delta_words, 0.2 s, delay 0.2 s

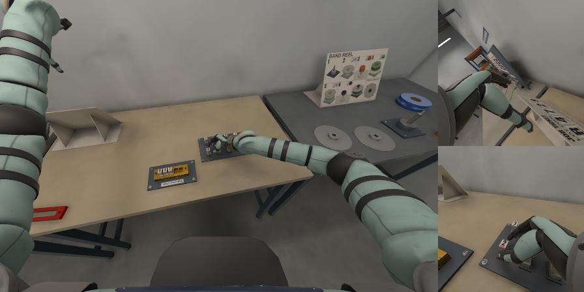R -40 526 419, -68 72 -15, -22 0 98, 17, tips 13 18 105, 13 60 105, 5 37 62. L -578 198 507, -29 94 19, 95 31 -6, 81, tips 13 10 103, 18 -89 104, 3 -89 105. Base. Head 0 47. Camera 1429, 0 77 64, 100 0 0

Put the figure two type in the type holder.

R left 6 down 6 near 1 tipaway 0 close 10t500506500i500492500m500500500 L right 0t500500500m500500500
